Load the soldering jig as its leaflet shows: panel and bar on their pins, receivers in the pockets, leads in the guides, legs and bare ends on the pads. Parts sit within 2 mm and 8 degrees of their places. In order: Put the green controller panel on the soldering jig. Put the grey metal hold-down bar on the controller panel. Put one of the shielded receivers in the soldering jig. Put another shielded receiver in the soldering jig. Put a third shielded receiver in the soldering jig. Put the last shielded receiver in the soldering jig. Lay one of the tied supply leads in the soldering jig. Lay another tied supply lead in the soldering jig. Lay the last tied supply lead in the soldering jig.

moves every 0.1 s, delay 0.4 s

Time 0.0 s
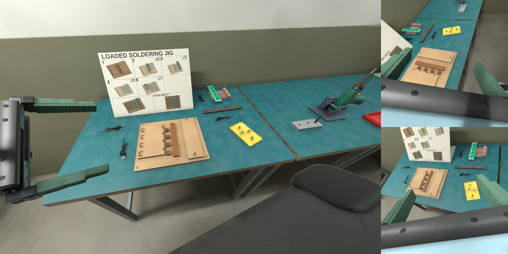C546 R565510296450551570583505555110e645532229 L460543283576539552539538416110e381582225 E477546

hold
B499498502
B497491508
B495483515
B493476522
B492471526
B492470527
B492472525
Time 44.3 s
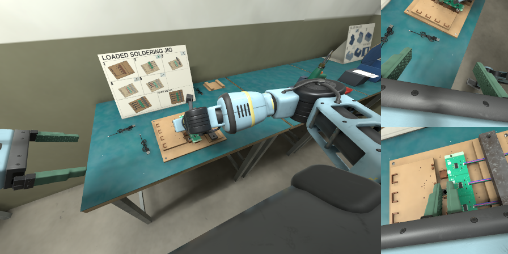C546 R489603354473570566592500539010e579549319 L430569291561564547561500421110e375582209 E477546

R500502500
R500503500
hold
R500501500
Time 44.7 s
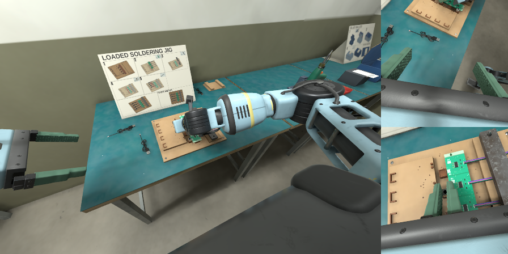C546 R489604354472570566592500539010e579550319 L430569291561564547561500421110e374582209 E477546

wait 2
R500501500500501500510
R500501500500501500506
R500500501500500500500
R500500500
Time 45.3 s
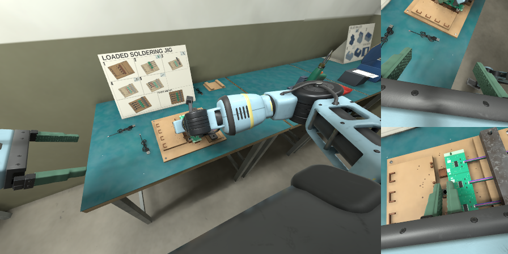C546 R489605354472570566592500539010e579550319 L430569291561564547561500421110e374582209 E477546

R500498500
R500488499
R504478498500501500500
R517474497500505500500e513485498
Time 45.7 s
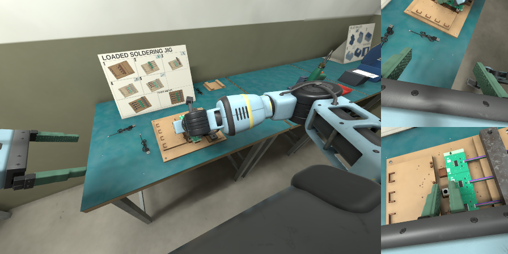C546 R489605354473570566592500538016e579551319 L430569291561564547561500421110e375582209 E477546

R532476499499509500507e521485495
R544484505499513499500e528489493
R551492510499515499500e529493491
R553496513499517500500
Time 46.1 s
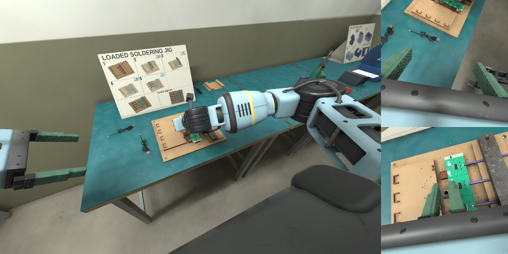C546 R489600353473570567593500538016e580548319 L430569291561564547561500421110e375582209 E477546

R554497514499517500500
R553499513499517500500
R553501513499517499500e527497486
R553503513499517499500
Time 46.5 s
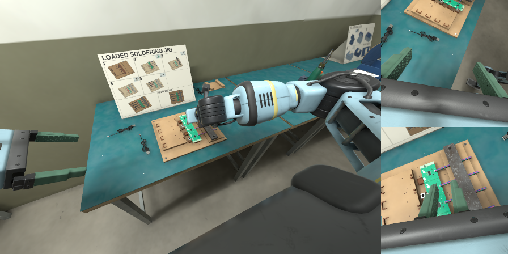C546 R507593355486570569598499521023e591543315 L430569291561564547561500421110e374581209 E477546

R553504513499517500500
R553506512499517500500
R551506512499517500500
R545506511499515500500e514499489
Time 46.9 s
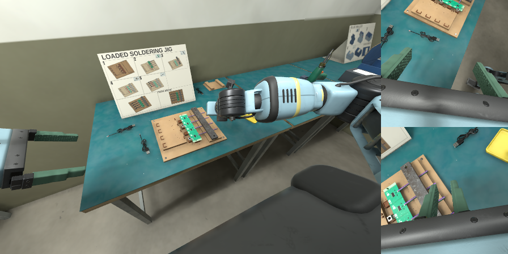C546 R530592360503572570600500495023e604543309 L430569291561564547561500421110e374581209 E477546

R537505509500512500500
R526503507500508500500
R518503505500506500500
R508501502
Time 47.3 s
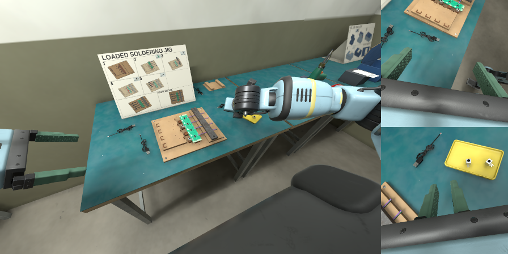C546 R554594366521573565595500470023e614544303 L430569291561564547561500421110e374582209 E477546

hold
hold
R501501502500500500496
R504507508
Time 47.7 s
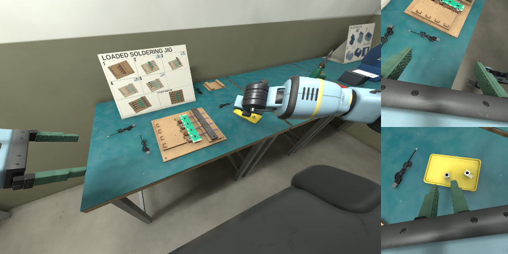C546 R566596369529573562590500457023e617544300 L430569291561564547561500421110e374582209 E477546

R507514516
R509520520500499500500
R509521520
R507519514
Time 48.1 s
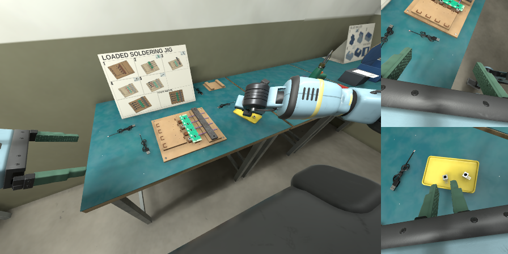C546 R567597370530573562590500456019e618544300 L430569291561564547561500421110e374582209 E477546

R504514508
R502508503
hold
hold
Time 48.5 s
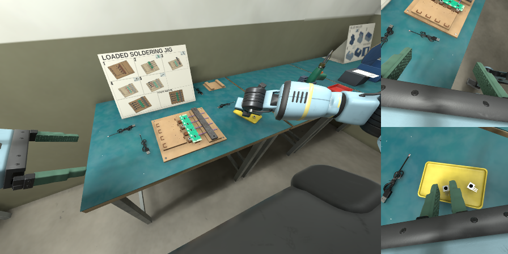C546 R571605378530573562590500457019e616547301 L430569291561564547561500421110e374582209 E477546

R500500500500500500481
hold
hold
hold
hold
